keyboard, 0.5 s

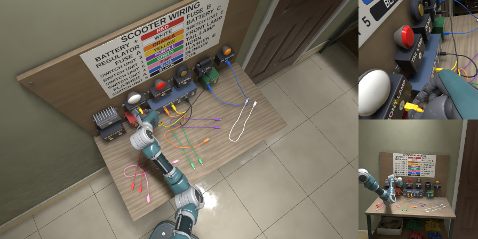R -177 949 379, -57 64 51, 79 27 55, 2, tips 17 33 124, 16 55 126, 6 46 62, -10 43 56, -22 42 51. Base. Camera 1127, 0 94 34, 100 0 0

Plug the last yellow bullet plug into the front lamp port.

> a4 w3 e2 x2 thumb -1 13 -7 index 3 -13 -8
